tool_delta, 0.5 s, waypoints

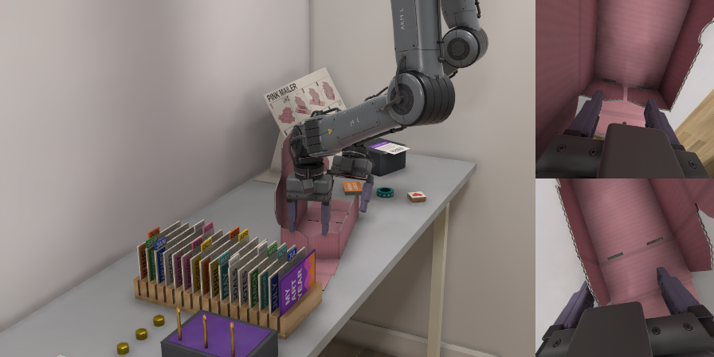R 181 738 1806, -23 85 -47, -90 0 44, 94. L 77 693 1564, -1 100 0, 97 1 -26, 65. Base. Camera 1552, -1 34 94, 100 3 0

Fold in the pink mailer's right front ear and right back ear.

R479548488488508518500 L500508514499500500501 B500500500
